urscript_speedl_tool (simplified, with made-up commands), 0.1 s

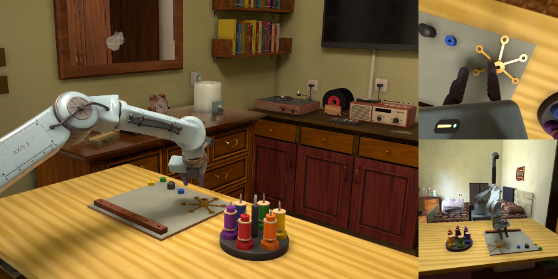R -24 452 1263, 13 89 44, 97 -1 -26, 37. Base. Camera 527, 0 25 97, 100 -1 0

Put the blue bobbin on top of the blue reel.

speedl(in_tool([0.099, -0.157, 0.122, 0.00, 0.00, 0.00]), a=5)
rq_move(126)
set_base([0.000, 0.000, 0.00])
